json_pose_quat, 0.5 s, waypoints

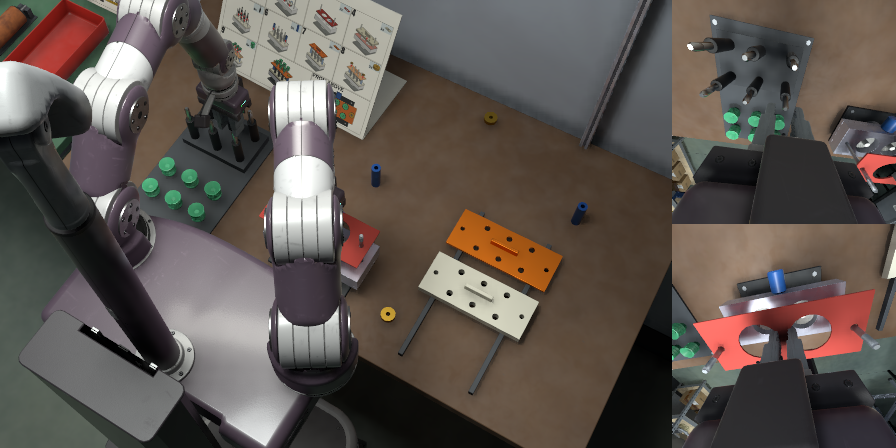R 349 -5 151, 0 0 -100, 0 -100 0, 13. L 447 269 152, 0 0 -100, 0 -100 0, 25. Base. Camera -250 -457 1573, 38 26 -89, 52 -85 -3
{"right": {"position": [0.349, -0.005, 0.151], "rotation": [0.000, -1.000, -0.002, 0.002], "gripper": 0.013}, "left": {"position": [0.447, 0.269, 0.152], "rotation": [0.001, 1.000, 0.001, -0.001], "gripper": 0.025}, "base": [0.000, 0.000, 0.000]}

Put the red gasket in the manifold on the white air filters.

{"right": {"position": [0.351, -0.004, 0.093], "rotation": [-0.003, -1.000, -0.002, -0.002], "gripper": 0.004}, "left": {"position": [0.447, 0.268, 0.151]}, "base": [-0.001, 0.001, 0.000]}
